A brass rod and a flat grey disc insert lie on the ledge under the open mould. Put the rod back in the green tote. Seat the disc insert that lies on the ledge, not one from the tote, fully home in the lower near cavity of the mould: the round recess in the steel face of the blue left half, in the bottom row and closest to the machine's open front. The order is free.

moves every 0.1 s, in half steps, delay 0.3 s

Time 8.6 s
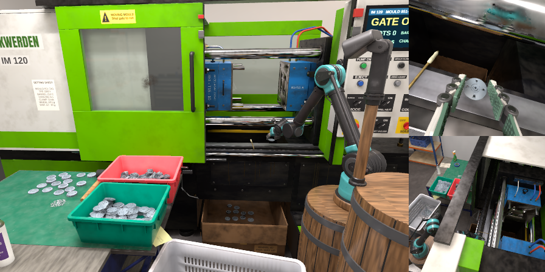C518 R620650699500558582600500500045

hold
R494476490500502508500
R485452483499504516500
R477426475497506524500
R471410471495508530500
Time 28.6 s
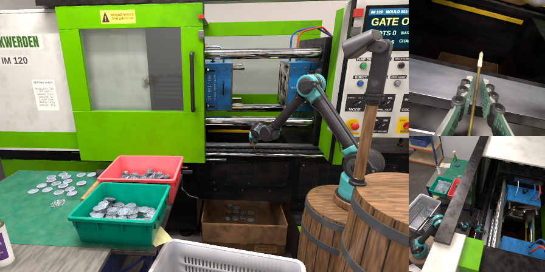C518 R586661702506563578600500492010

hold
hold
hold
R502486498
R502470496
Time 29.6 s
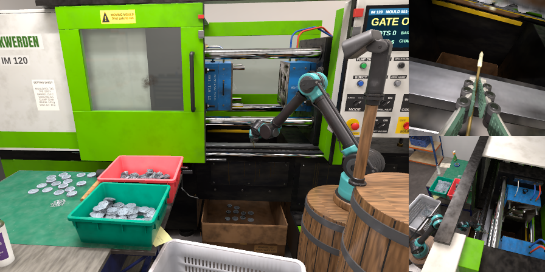C518 R586655701507563578600500492005

hold
hold
hold
hold
hold
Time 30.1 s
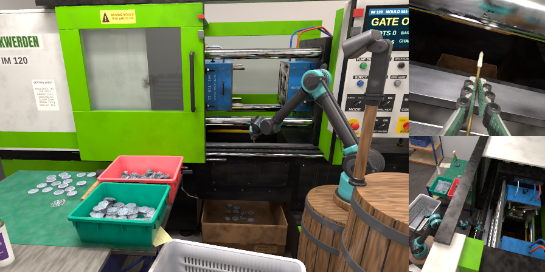C518 R586650700506563578600500492005

R502496500
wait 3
R495492476500496500500
R486488451500494500500
R479482427500490500500
R474480411500488500500
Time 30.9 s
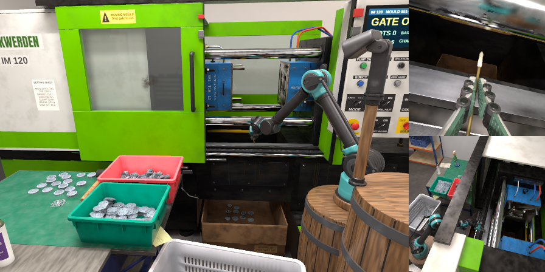C518 R586650700506563578600500492005

R470478401500486502500
R468478399500484502500
R464478399500484500500
R460478400500482500500
R454480404498482500500
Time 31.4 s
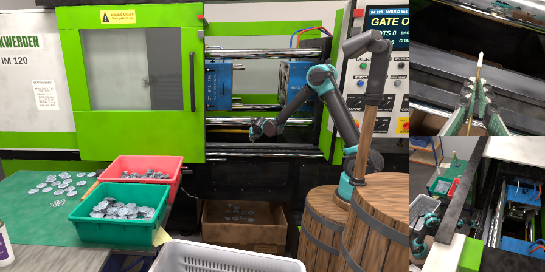C518 R579646678498563578600500503005

R448478406498482500500
R442478410500480500500
R438478412500478500500
R435480417500478500500
R431480419498478500500
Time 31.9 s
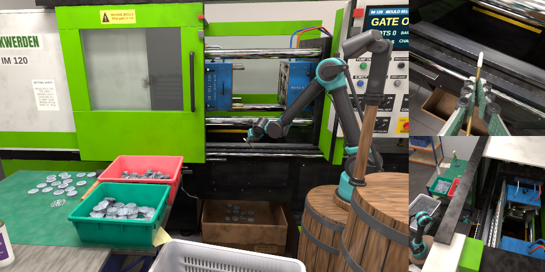C518 R566641652485563576598500519005

R429480419498478500500
R427480421500478500500
R425480421500478500500
R425480421498478502500
R427480421498478502500
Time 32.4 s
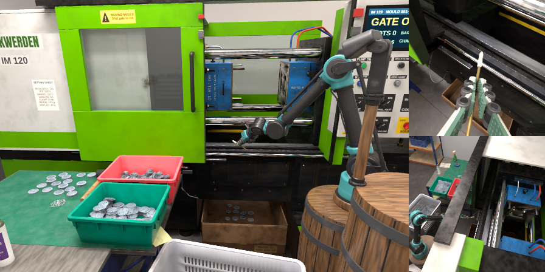C518 R546636627470563571592499540005

R425480423500478500500
R425482423500478500500
R425484423498478500500
R425486421498478500500
R423488423500478500500
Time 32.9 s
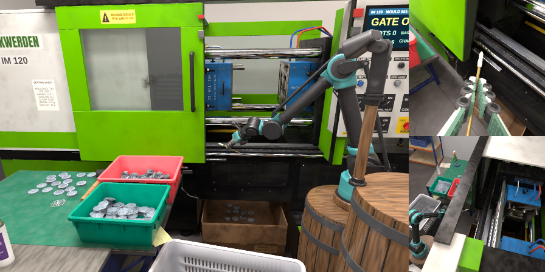C518 R528632608458564565583499555005

R423490423500480502500
R423490423498480502500
R421492423498480500500
R421494425500480500500
R421496425500482500500
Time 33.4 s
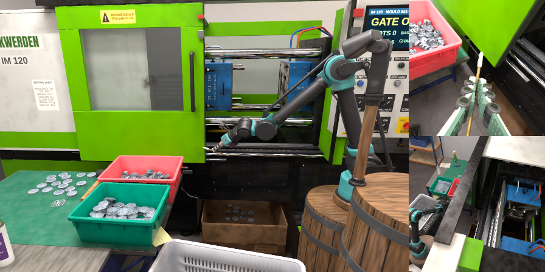C518 R507630587447564555572499570005

R421496427498482500500
R421500427498482500500
R421500427500482500500
R421502427500482500500
R421504429498484500500
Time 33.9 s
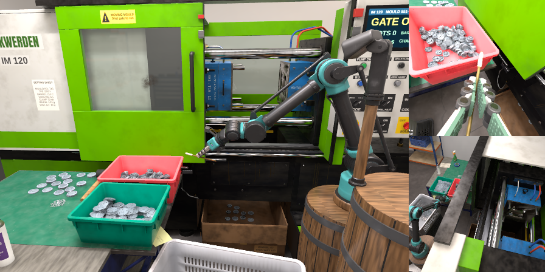C518 R485629567439565545559499581005

R419506429498484500500
R419506429500484500500
R421506429500484500500
R421506429498484500500
R419508429498484500500
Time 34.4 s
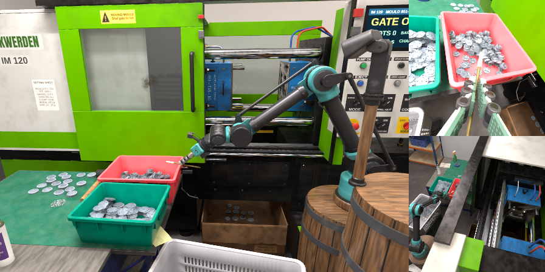C518 R461632546433566534545499589005

R419508431500486500500
R421508429500486500500
R421506431498484500500
R421506429498484500500
R421508433500486500500
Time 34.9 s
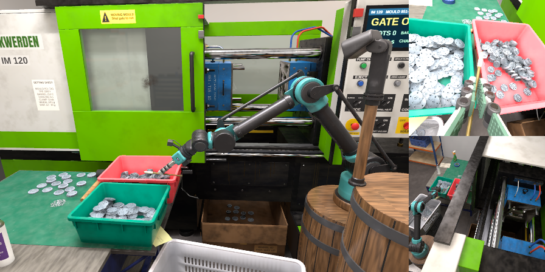C518 R441634529431567526534499594005

R425508435500486500500
R434506443500486500500
R450502458498490502500
R469500471498494502500
R485498487
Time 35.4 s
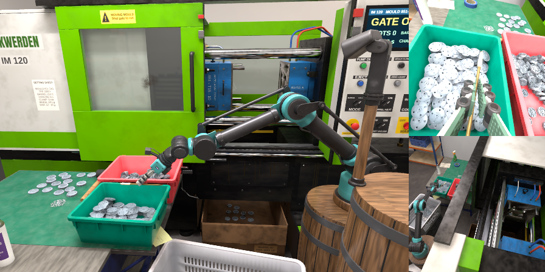C518 R419637511429569516521499598005

R496496496500498502500
hold
hold
hold
hold
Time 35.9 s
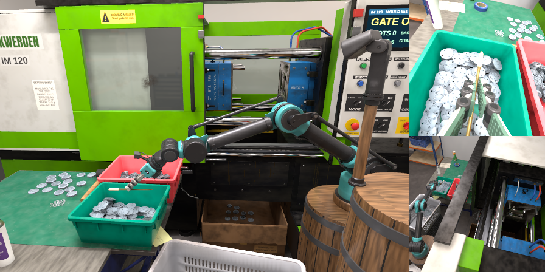C518 R413638506428568512517500599005

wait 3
R500516502
R496538502500500498500
R490560500500498496500
R488574498500498496500
R488578500500498496500
R490574500500498496500
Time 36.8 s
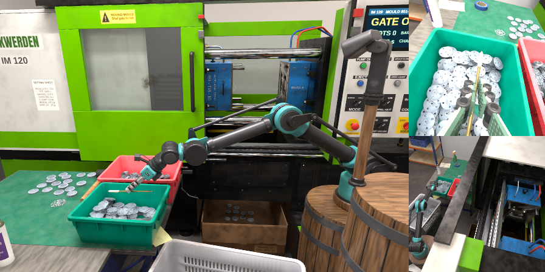C518 R412644506429569512517500599005

R494558500500500496500
R496540500
R500528500500500498500
R500522500
R500520500
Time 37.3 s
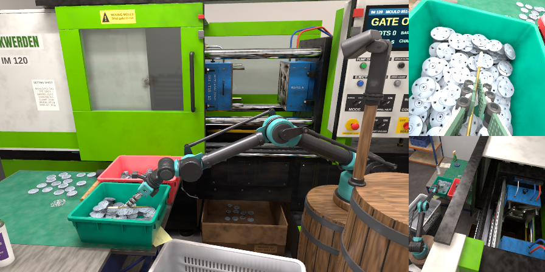C518 R409663506431571511516499599005

R502520498
R502518498
R502516500
R502508500
hold
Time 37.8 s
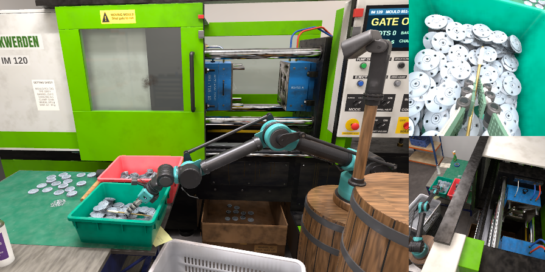C518 R409670506431572511516499599005

R500500500
hold
R500498500500500500511
hold
hold
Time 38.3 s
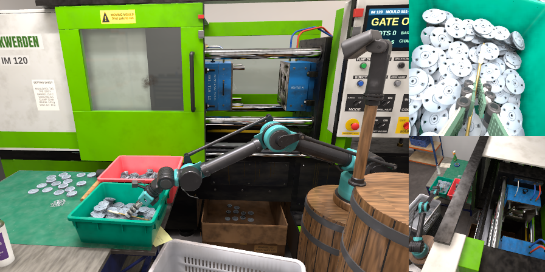C518 R409672506431572511515499599005

hold
hold
hold
hold
hold
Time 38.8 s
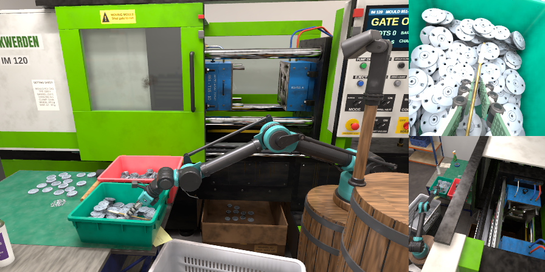C518 R409672506431572511516499599017

hold
R506484498
R514466497500500500504
R522448497
R530436495500500500515
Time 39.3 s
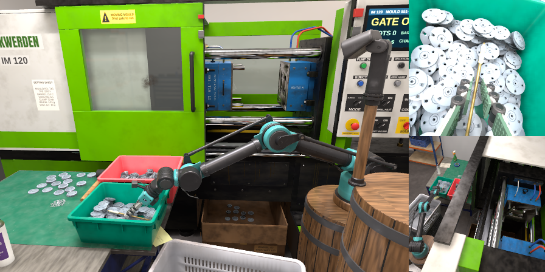C518 R409672506431572511516499599017

R540424492
R550414492500500502536
R558408492500500506500
R564410491500500512540
R564416491503500514530
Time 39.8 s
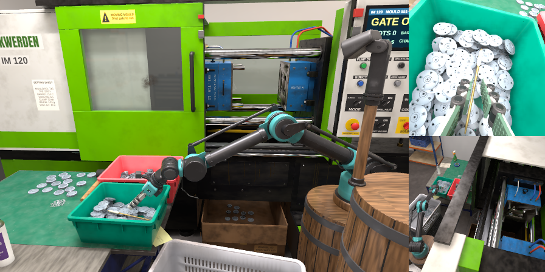C518 R417656505431572511515500599024

R562424492503502514524
R548442494502502512500
R534460495502500508500
R518478497500500504500
R508490498
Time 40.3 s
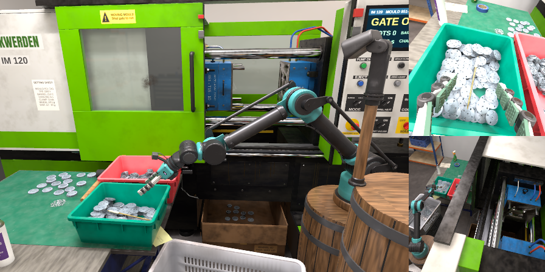C518 R433634503424564512516500599081

hold
hold
hold
hold
hold
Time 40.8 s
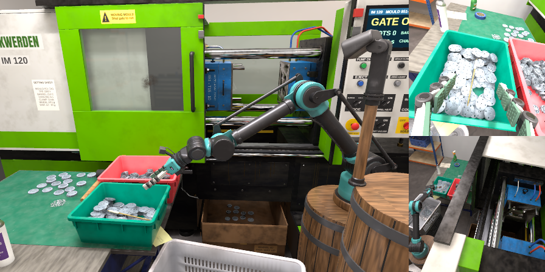C518 R436631503422562513516500599081

hold
hold
hold
hold
hold
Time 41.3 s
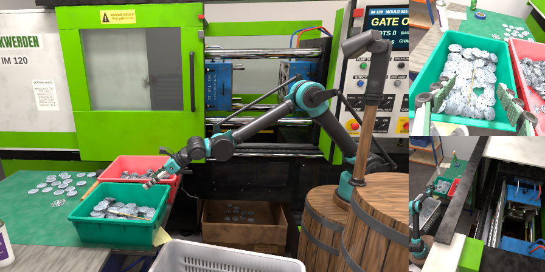C518 R436631503422562513516500599081

done
